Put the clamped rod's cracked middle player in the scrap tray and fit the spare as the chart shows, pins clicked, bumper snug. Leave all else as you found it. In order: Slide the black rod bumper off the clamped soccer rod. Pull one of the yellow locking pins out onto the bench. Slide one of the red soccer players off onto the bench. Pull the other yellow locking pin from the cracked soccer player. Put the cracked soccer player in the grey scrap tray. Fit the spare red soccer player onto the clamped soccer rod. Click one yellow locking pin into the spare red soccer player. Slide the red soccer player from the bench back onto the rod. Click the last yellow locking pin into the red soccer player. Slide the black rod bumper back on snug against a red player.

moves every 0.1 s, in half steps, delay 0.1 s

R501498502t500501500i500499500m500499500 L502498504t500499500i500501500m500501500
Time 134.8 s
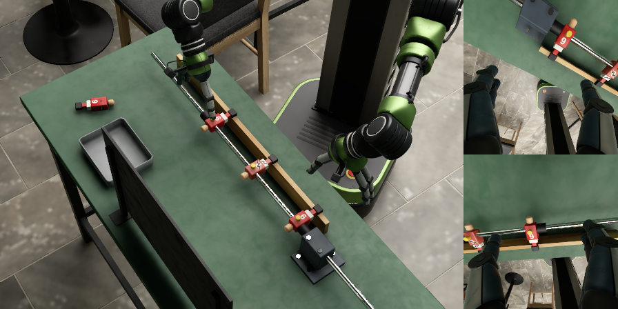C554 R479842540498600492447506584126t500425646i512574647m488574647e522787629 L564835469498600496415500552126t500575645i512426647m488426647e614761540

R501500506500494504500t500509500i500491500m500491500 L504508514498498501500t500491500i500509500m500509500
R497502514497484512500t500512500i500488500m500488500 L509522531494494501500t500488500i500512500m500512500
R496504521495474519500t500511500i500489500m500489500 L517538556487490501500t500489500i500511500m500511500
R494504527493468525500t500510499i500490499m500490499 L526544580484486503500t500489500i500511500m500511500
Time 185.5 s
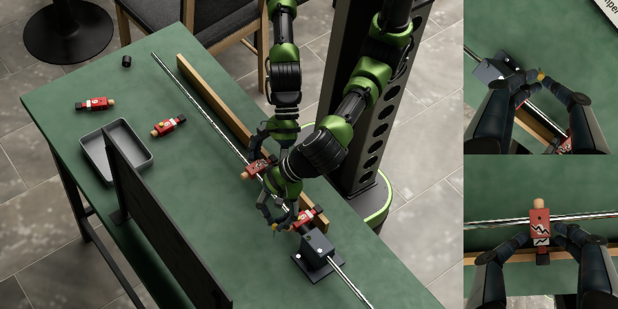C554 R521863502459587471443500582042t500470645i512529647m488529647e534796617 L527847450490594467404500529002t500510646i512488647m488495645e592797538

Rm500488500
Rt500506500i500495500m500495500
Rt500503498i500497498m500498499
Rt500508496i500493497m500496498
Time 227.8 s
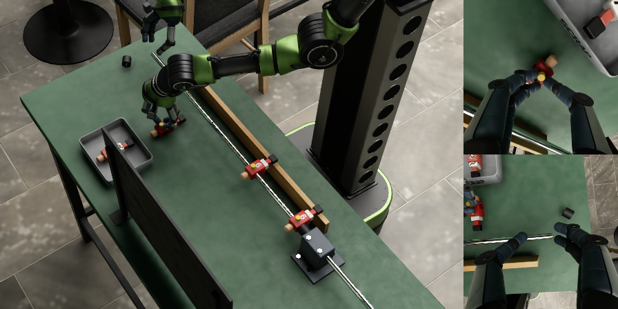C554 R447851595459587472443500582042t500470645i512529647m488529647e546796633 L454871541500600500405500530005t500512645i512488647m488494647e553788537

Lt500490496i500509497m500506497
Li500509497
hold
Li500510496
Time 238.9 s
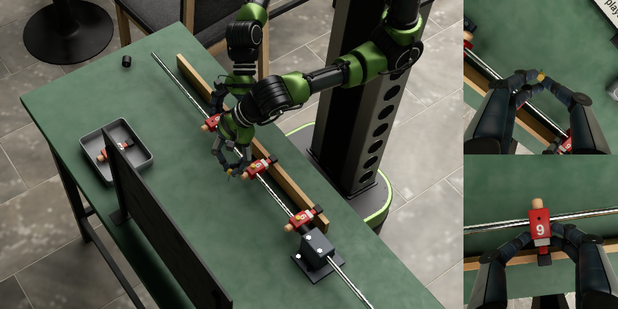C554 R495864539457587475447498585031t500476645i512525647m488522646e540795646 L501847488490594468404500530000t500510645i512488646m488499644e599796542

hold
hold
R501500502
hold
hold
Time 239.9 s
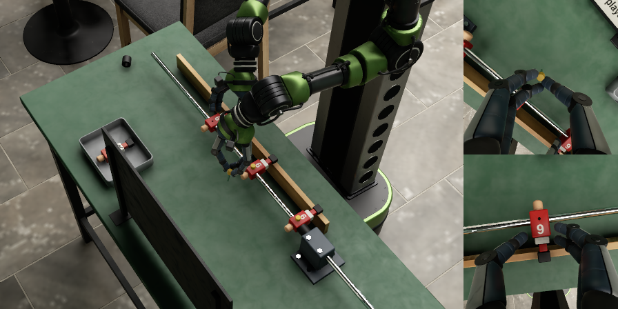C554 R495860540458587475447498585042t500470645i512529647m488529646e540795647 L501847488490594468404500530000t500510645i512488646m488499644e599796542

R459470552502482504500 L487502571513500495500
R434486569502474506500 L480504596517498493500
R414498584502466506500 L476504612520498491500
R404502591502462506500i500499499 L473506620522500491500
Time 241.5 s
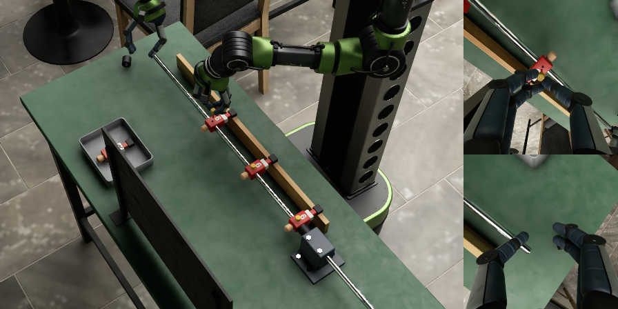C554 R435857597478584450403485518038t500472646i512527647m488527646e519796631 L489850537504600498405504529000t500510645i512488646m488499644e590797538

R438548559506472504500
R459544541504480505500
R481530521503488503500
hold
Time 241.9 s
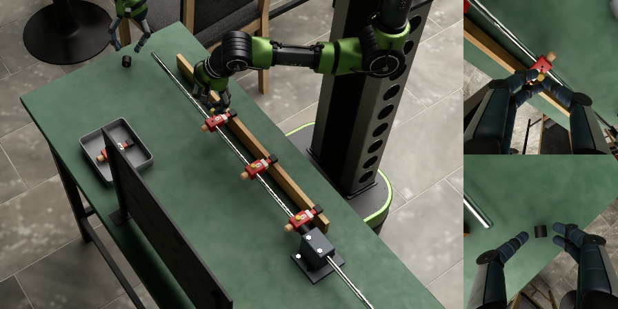C554 R425865607484584448402483502038t500472646i512527647m488527646e500791633 L489850537504600498405504529000t500510645i512488646m488499644e591797538

hold
hold
hold
hold
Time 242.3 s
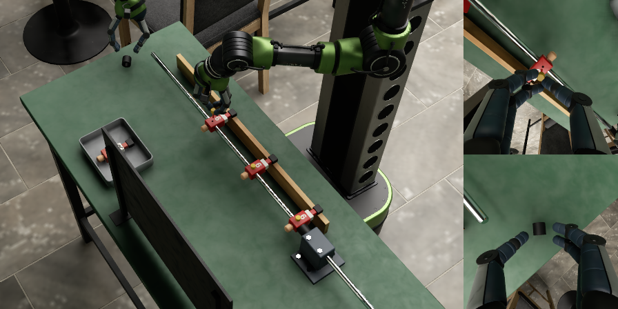C554 R424866607485584448402482500038t500472646i512527647m488527646e498790633 L490850537504600498405504529000t500510645i512488646m488499644e591797538

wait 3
R504498498
hold
hold
L502502499
R502498499 L500506500502500499500
L500510500
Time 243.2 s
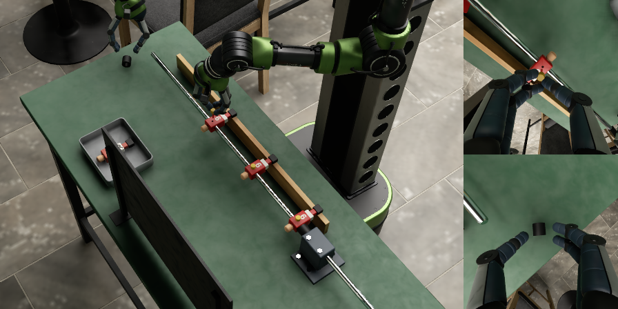C554 R424866607485584449402482500038t500472646i512527647m488527646e498790633 L489850537504600498405504529000t500510645i512488646m488499644e591797538

L500512500
L502514499
L502514499
L504512498
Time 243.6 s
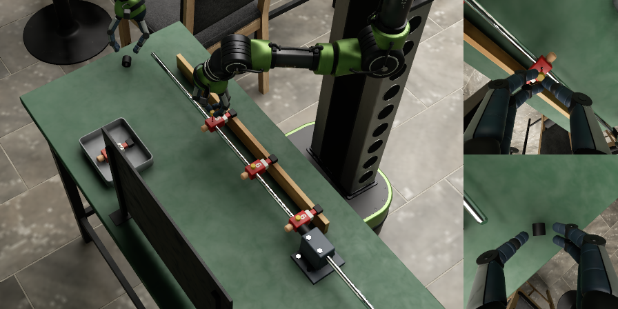C554 R424866607485584449402482500038t500472646i512527647m488527646e498790633 L489852537504600499405505529000t500510645i512488646m488499644e590797538

L504512498
L502512499
L502512499
L502512499t500494498i500513495
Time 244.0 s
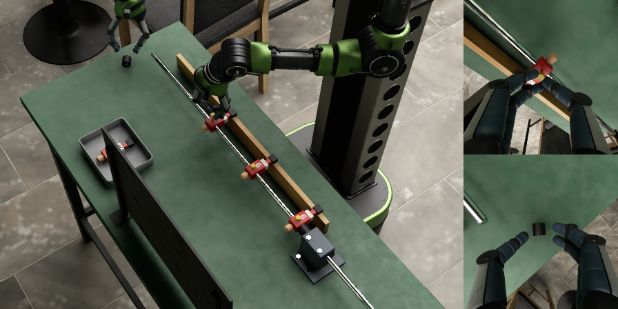C554 R424866607485584449402482500038t500472646i512527647m488527646e498790633 L489855537504600499405505529000t500510645i512488646m488499644e590797538

L504514498
L504516500
L504516500
hold
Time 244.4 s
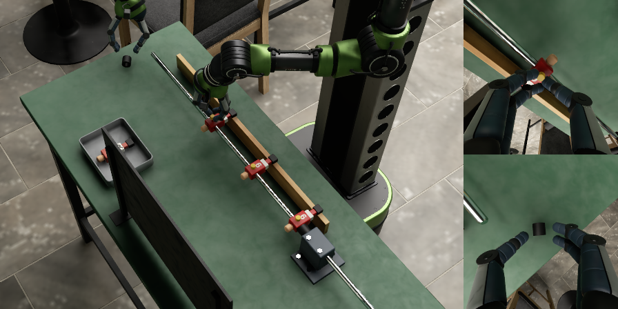C554 R424866607485584449402482500038t500472646i512527647m488527646e498789633 L489857537504600498405504529000t500510645i512489646m488499644e590797538

hold
hold
L502498499
hold
L502500499
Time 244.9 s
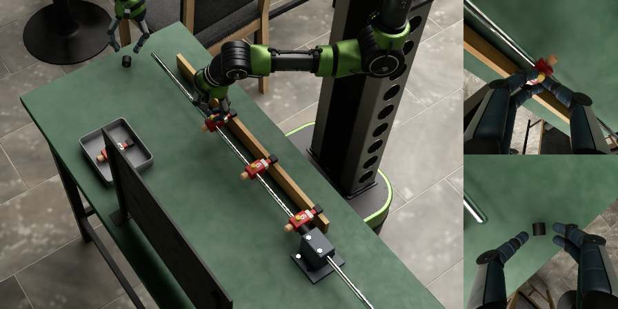C554 R424866607485584449402482500038t500472646i512527647m488527646e498789633 L489857537504600498405504529000t500510645i512489646m488499644e590797538

hold
L502498499
hold
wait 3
Lt500497499i500506498
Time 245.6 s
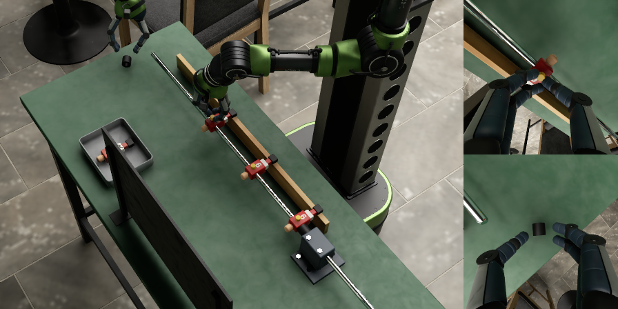C554 R424866607485584449402482500038t500472646i512527647m488527646e498790633 L489857537504600499405505529000t500510645i512489646m488499644e590797538

Lt500501500i500501500
Lt500502500i500499500m500498500
Lt500503500i500497500m500497500
Lt500504500i500496500m500495501
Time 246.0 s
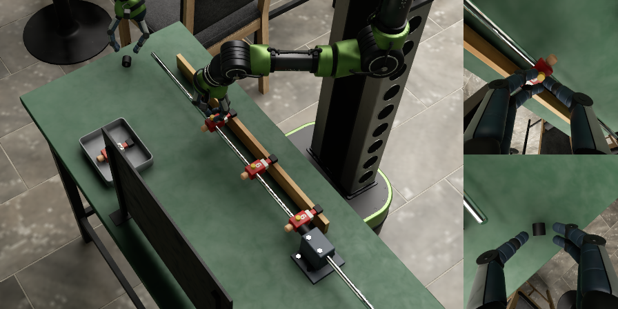C554 R424866607485584449402482500038t500472646i512527647m488527646e498789633 L489857537504600498405505529002t500512645i512487647m488499643e590797538

Lt500505500i500495500m500490502
Lm500489502
L504500500i500499500m500490502
hold
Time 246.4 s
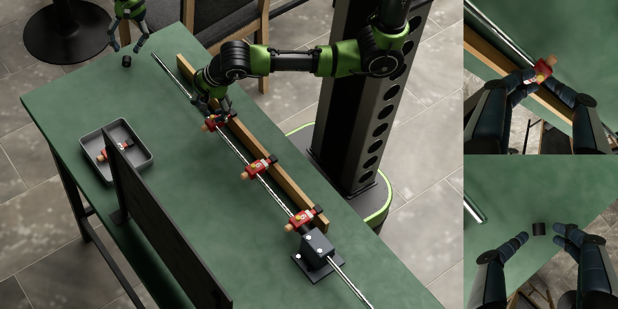C554 R424866607485584449402482500038t500472646i512527647m488527646e498790633 L489857537504600499405505529014t500517645i512483647m488489645e590797538

Lm500496501
L502492499
L502482499
L506474498
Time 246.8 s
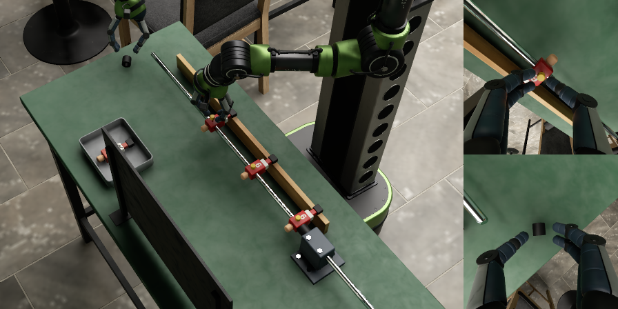C554 R424866607485584449402482500038t500472646i512527647m488527646e498790633 L489856537504600499405505530017t500517645i512483647m488484646e590797538

L510472493501500502500
L519480488502500506500
L525490483503500507500
L525502483503500507500
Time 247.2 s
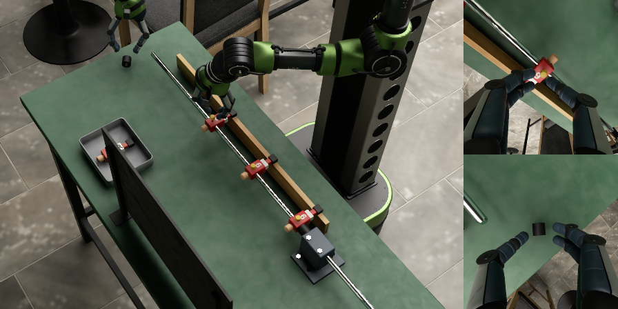C554 R424866607485584449402482500038t500472646i512527647m488527646e498790633 L490852536503600499404503530017t500517645i512483647m488484646e591797538

L518512486
L510520493
R502498499 L504524498
L504524498
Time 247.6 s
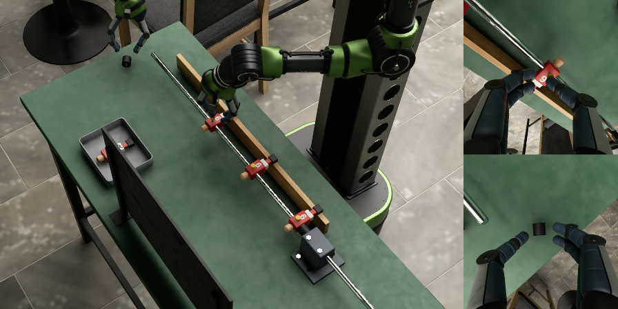C554 R424866607485584449402482500038t500472646i512527647m488527646e498789633 L493854534499600500404499530016t500516645i512483647m488484646e596797538

hold
Lt500503502
Lt500504502
Lt500504502
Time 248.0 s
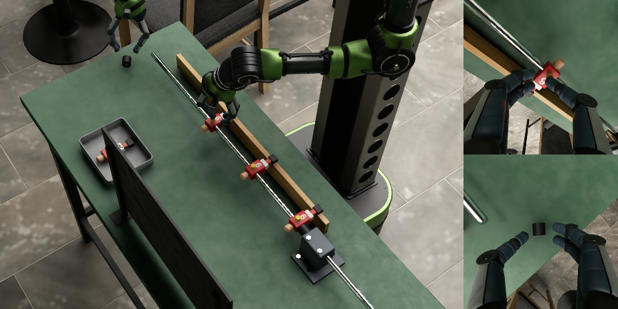C554 R424866607485584449402482500038t500472646i512527647m488527646e498789633 L493856534499600501404499530015t500516644i512483647m488484646e596797538

Lt500504502
Lt500504502
Lt500504502
R502502499 L504504498t500504502
R500518496 L504490498
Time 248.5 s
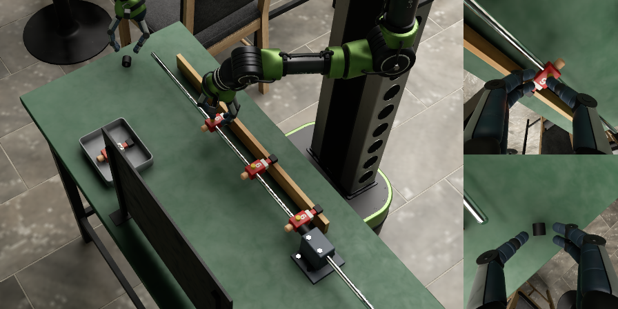C554 R424866607485584449402482500038t500472646i512527647m488527646e498789633 L493856534499600501404499530016t500517645i512483647m488484646e596797538

R501534491 L506474498t500506502i500499500m500498500
R499546487 L511464489496504502500
R500546489t500505500i500495500m500497501 L521462478493508503500t500502499i500496500m500496500
R501532493t500512500i500488500m500489501 L538470458488516507500t500501499i500496500m500496501
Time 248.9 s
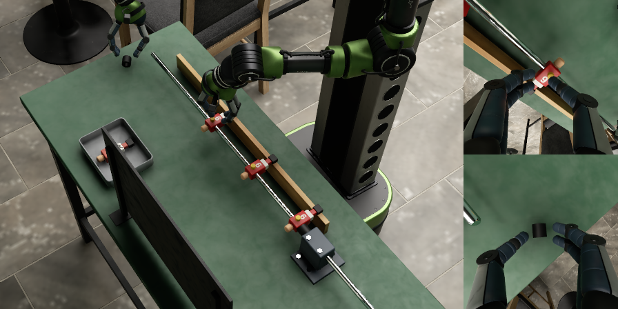C554 R424871606485584448402483500038t500472646i512527647m488527646e495788633 L493853533500600500405500530022t500522647i512483647m488483646e596797538

Rt500512500 L554474442484524509500
Rt500503499i500497499m500498499 L565476427481528510500t500504499i500494500m500494500
Rt500505498i500496498m500496498 L571476422479532511500t500502500i500497500m500497500
R504500498t500508496i500493497m500494497 L572476419479532511500t500507500i500492500m500492500
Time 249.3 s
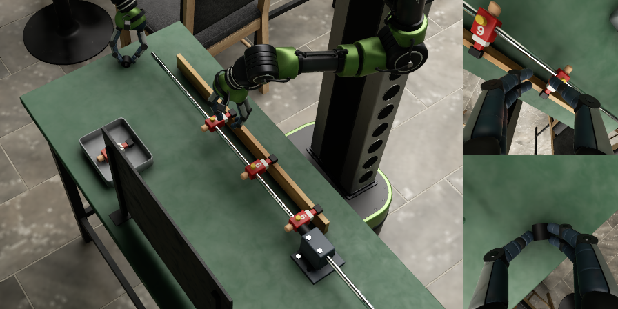C554 R424875605485584448402482500022t500480646i512519647m488520648e493787632 L501848525494600492409498541027t500523646i512479647m488479647e604796540

Rt500509497i500493498m500493498 L570476420478532514500t500503500i500497500m500497500
L568476421478532514500t500509500i500491500m500491500
Rt500507498 L564478425479530511500t500503500i500497500m500497500
L554480438482524510500t500507500i500493500m500493500
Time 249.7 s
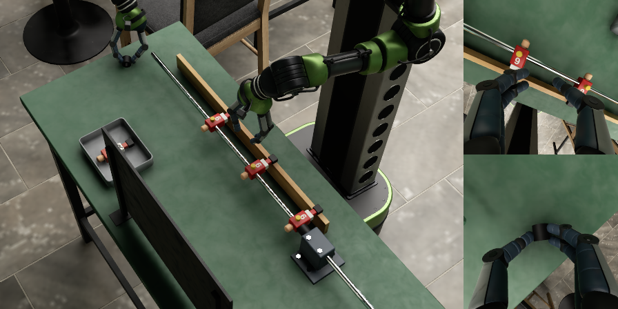C554 R424876605485584449402482500020t500482645i512518646m488520646e493787632 L512844511484597482419497558039t500529646i512473647m488473647e614794548

L541486454485518506500
L525490472
hold
hold
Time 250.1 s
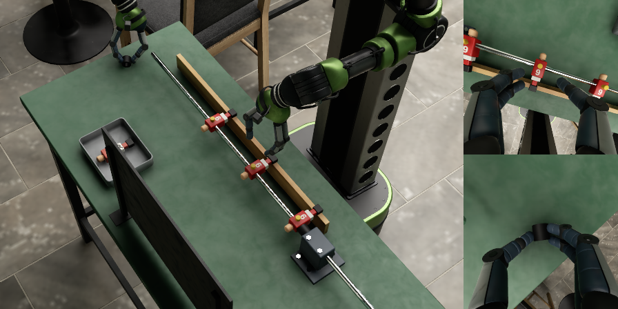C554 R424876605485584449402482500020t500481645i512518646m488520646e492787632 L520841502477594476426499568051t500535646i512467647m488467647e615792555

hold
hold
R503476501
R504456500
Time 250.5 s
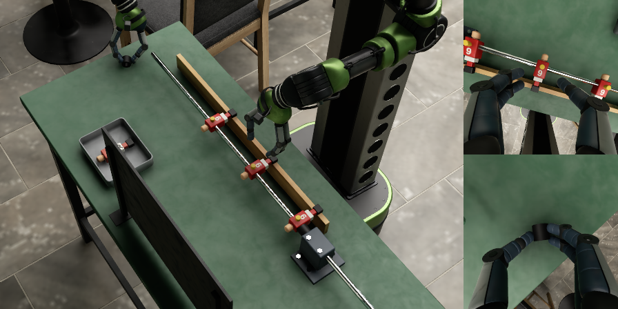C554 R424876605485584449402482500020t500481645i512518646m488520646e493787632 L520841501477594475427500568052t500535646i512466647m488466647e615792555

R510442502498492505500
R519446503498484510500
R526460504495474515500
R533478506495468519500
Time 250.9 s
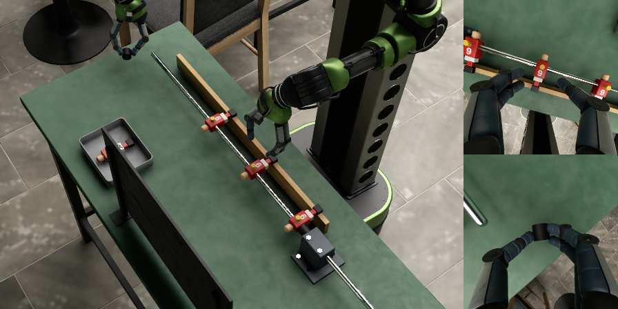C554 R425867605485584447402479495020t500481645i512518646m488520646e498790632 L520841501477594475427500568052t500535646i512466647m488466647e615792555

R535492507493462520500
R536496509492462523500
R535496507492462523500
R538496508492462523500
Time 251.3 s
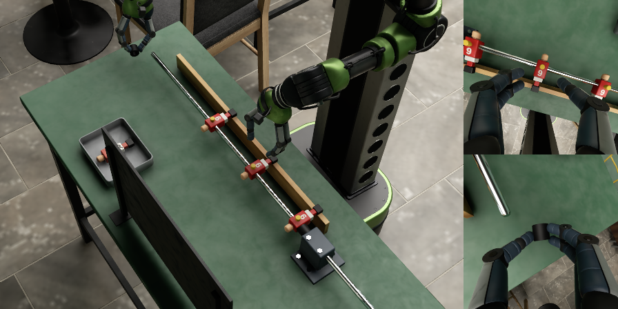C554 R431865606487579441409467476020t500481645i512518646m488520646e505792632 L520841501477594475426500568052t500535646i512466647m488466647e615792555

R537496506494462522500
R535496507494462522500
R533498506495466519500
R527498506494472518500
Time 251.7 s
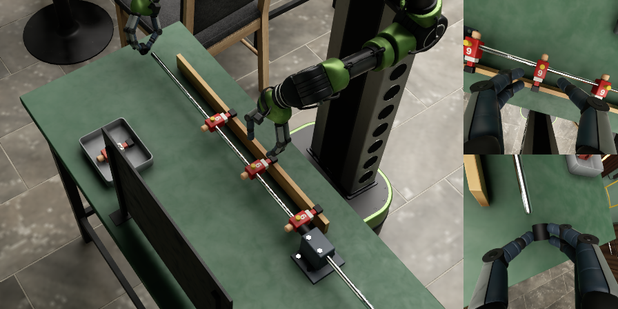C554 R437864607491575435422454458020t500481645i512518646m488520646e512794633 L520841501477594475426500568052t500535646i512466647m488466647e615792555

R519498503496482510500
hold
hold
hold
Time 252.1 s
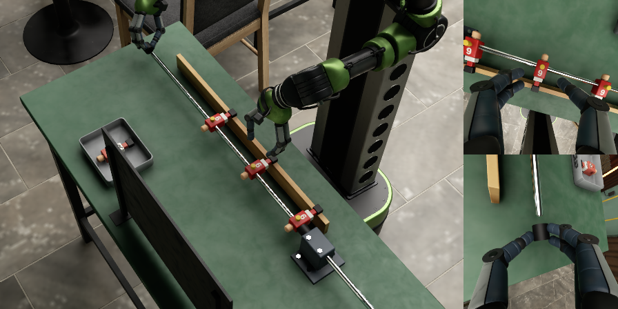C554 R440864608493573433429449451020t500481645i512518646m488520646e515795633 L520841501477594475426500568052t500535646i512466647m488466647e615792555

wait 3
R508500494497502499500
R513500486494504496500
R519500479494504496500
R520500474
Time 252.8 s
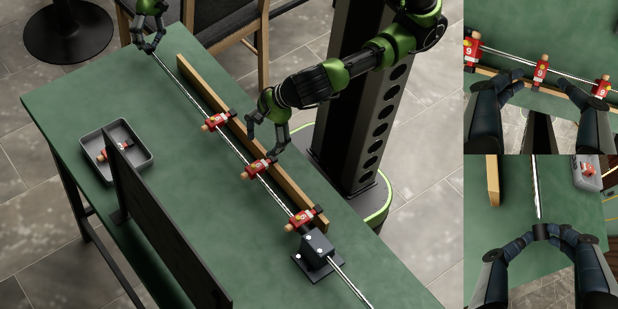C554 R441864606493572431428449453020t500481645i512518646m488520646e516795632 L520841501477594475426500568052t500535646i512466647m488466647e615792555

R521498474499500498500
R522498471501500497500
R528498460502500495500
R537498445506500493500
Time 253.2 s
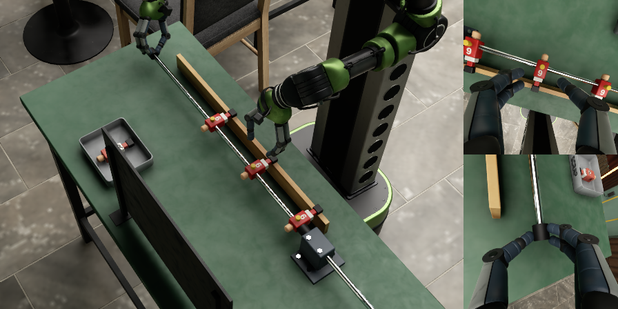C554 R444864602494572431427450454020t500481645i512518646m488520646e518795632 L520841501477594475426500568052t500535646i512466647m488466647e615792555

R549498427505500491500
R561498413507500491500
R570500403505500491500
R572498398504500494500
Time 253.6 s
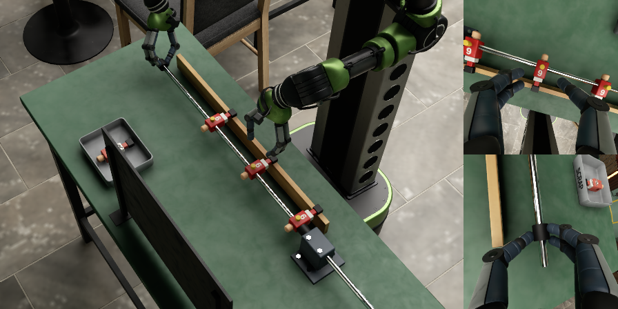C554 R452864589497575434424455452020t500481645i512518646m488519646e523796630 L520841501477594475426500568052t500535646i512466647m488466647e615792555

R575500394502500495500
R575500394500500496500 L503500501
R576500394500500496500
R575500394500500496500
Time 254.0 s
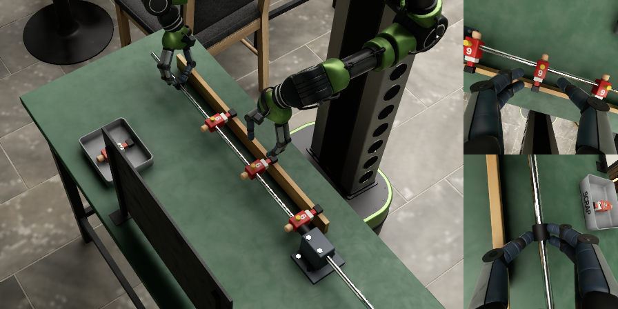C554 R465864571499577436423459451020t500481645i512518646m488519646e529797630 L520841501477594475426500568052t500535646i512466647m488466647e615792555

R575500394500500496500
R572500398500500496500
R566500409
R555500425501498497500
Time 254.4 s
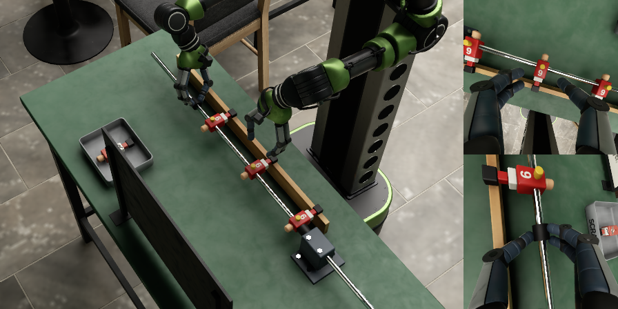C554 R477864554501577437422461451020t500481645i512518646m488519646e531797630 L520841501477594475426500568052t500535646i512466647m488466647e615792555

R539500449
R525500468
R516500480499500498500
R512500486
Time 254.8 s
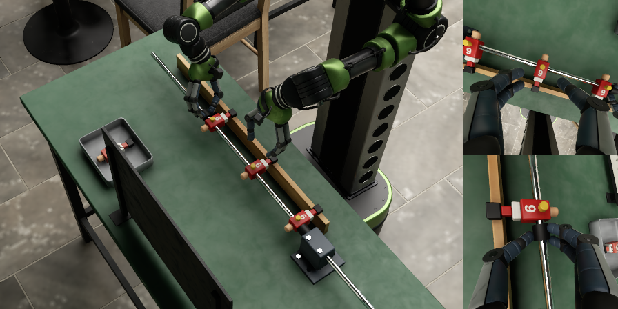C554 R484864545502578437422462450020t500482645i512518646m488520646e531797629 L520841501477594475426500568052t500535646i512466647m488466647e615792555

R508500492
hold
hold
hold
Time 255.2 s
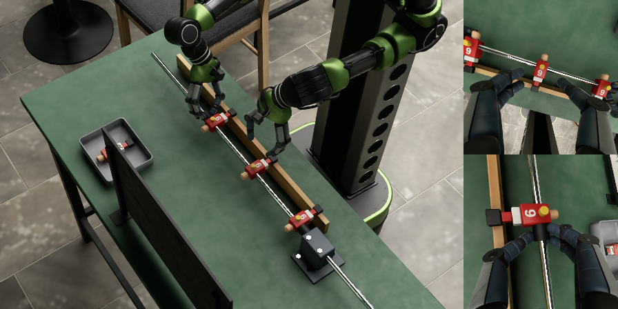C554 R484864544502578437421462451020t500482645i512518646m488520646e531797628 L520841501477594475427500568052t500535646i512466647m488466647e615792555

hold
R502498499500500500500
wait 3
Rt500504499i500496499m500496499
Rt500501500i500499500m500499500
Rt500499500i500501500m500501500
Rt500497500i500503500m500503500
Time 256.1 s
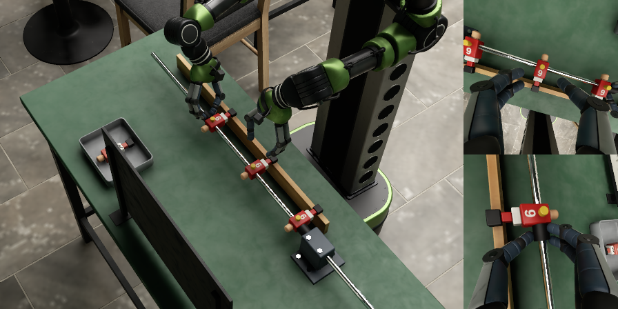C554 R484864544502578437421463451021t500481645i512518646m488520646e531797628 L520841501477594475426500568052t500535646i512466647m488466647e615792555

R504500498t500496500i500504500m500504500
Rt500493500i500508500m500506500
Rt500494500i500509501
Rt500495500i500510501
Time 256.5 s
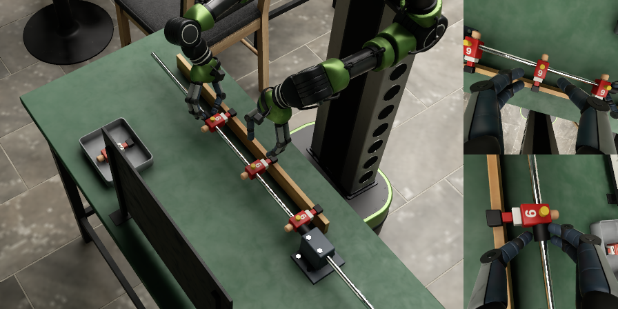C554 R485865544502578437421463451028t500477645i512520645m488524647e531797628 L520841501477594475426500568052t500535646i512466647m488466647e615792555

Ri500508501
Ri500502500
Ri500499500
Ri500498500
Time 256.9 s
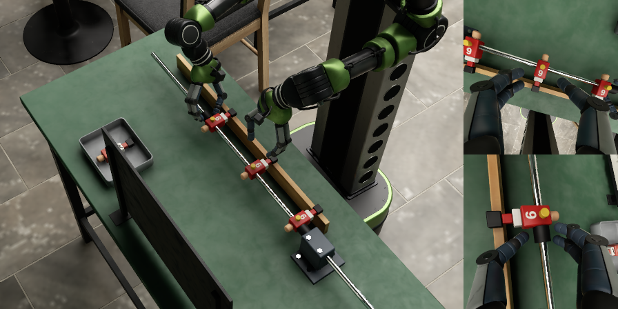C554 R485865543502578437421463451039t500472645i512529646m488527647e531797628 L520841501477594475426500568052t500535646i512466647m488466647e615792555

hold
R501498502
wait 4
R502500504
R502500504500498500500
hold
hold
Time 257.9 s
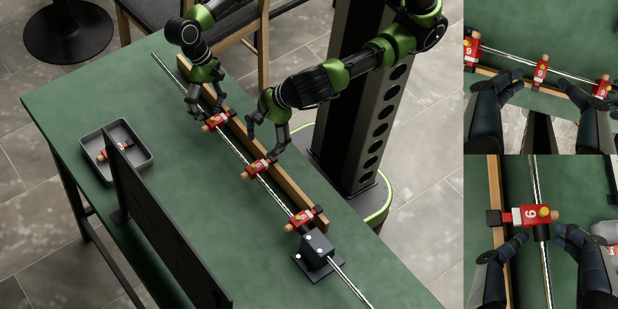C554 R484865543502578437421463451038t500472645i512528646m488527647e531797628 L520841501477594475426500568052t500535646i512466647m488466647e615792555

hold
R501484508
R500468515t500498500i500501500m500501500
R499450524499500503500
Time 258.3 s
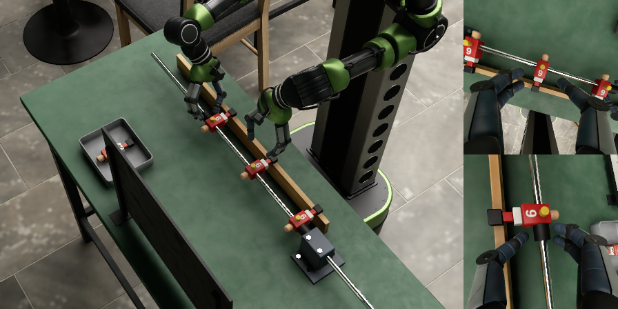C554 R484863544503578437422463450038t500472645i512528646m488527647e530797628 L520841501477594475426500568052t500535646i512466647m488466647e615792555

R496442532496498506500t500495500i500504500m500504500
R496436541489496511500t500492500i500508500m500508500
R495434545482494519500t500496500i500504500m500505500
R496434552477492523500t500490500i500511500m500511500
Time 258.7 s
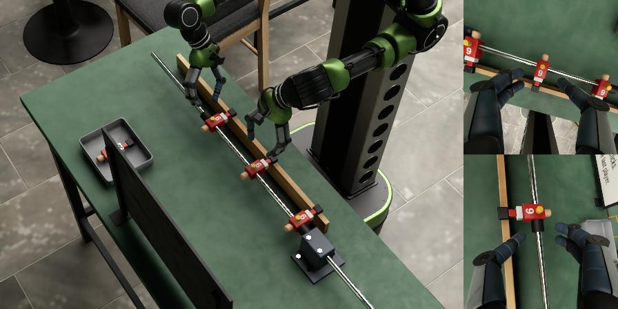C554 R483854549500576435424458451049t500466645i512532646m488532647e534797632 L520841501477594475426500568052t500535646i512466647m488466647e615792555

R496438552476492525500t500496500i500504500m500504500
R497446545482492523500t500489500i500511500m500511500
R499460533486494519500t500490500i500510500m500510500
R499474518
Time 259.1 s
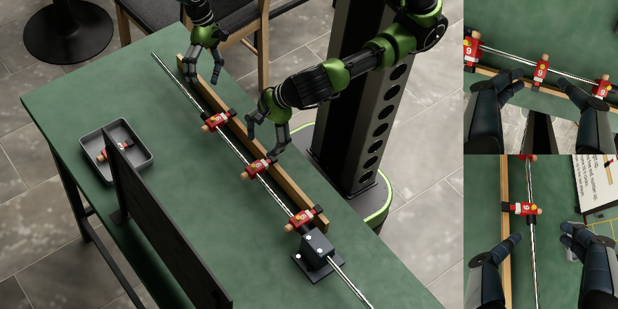C554 R482843557494566426433442454065t500458645i512540647m488540647e544796639 L520841501477594475427500568052t500535646i512466647m488466647e615792555

R499488509495498504500
hold
R500500500498500501500
hold
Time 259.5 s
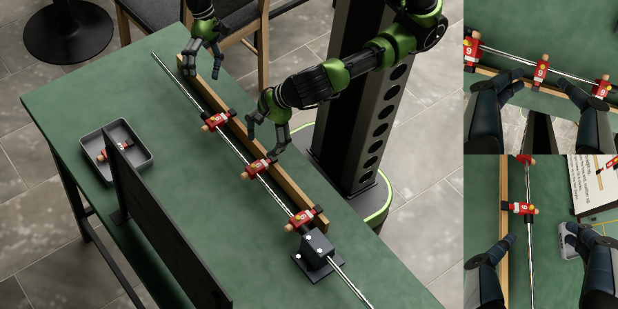C554 R482841559493564424436439454078t500452645i512547647m488547647e547795640 L520841501477594475426500568052t500535646i512466647m488466647e615792555

hold
hold
hold
hold
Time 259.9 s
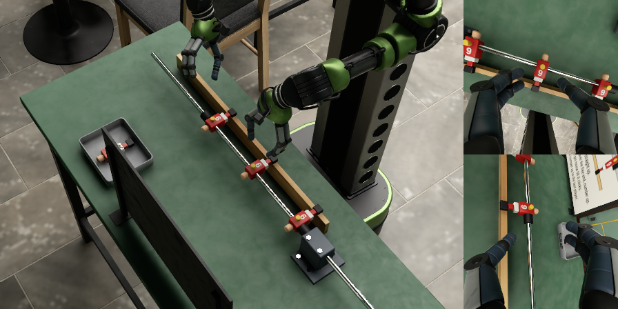C554 R482841559493564423436438455078t500452645i512547647m488547647e547795640 L520841501477594475426500568052t500535646i512466647m488466647e615792555

hold
hold
hold
hold
